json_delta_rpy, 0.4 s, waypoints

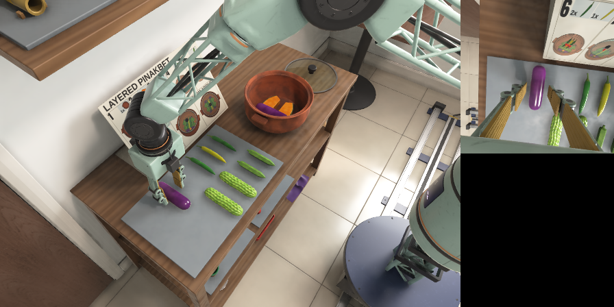R 806 501 827, 0 0 -100, -1 -100 0, 62. Camera 358 786 1703, 35 -47 -81, -81 -59 -1

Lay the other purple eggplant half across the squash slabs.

{"arm": {"position": {"x": 0.0, "y": -0.1, "z": -10.0}, "rotation": {"roll": 0.1, "pitch": -0.2, "yaw": 0.0}}}
